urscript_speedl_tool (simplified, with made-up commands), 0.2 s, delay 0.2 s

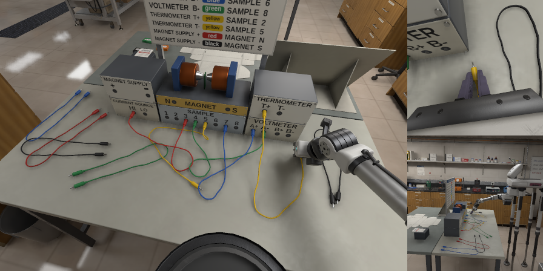R 350 582 422, 7 87 49, 99 -1 -13, 12. Base. Head 12 49. Camera 597, 0 75 66, 100 0 0

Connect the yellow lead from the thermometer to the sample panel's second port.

speedl(in_tool([0.057, -0.016, -0.146, 0.00, 0.00, 0.00]), a=5)
rq_move(254)
set_base([0.000, 0.000, 0.00])
set_head([0.00, 0.00])
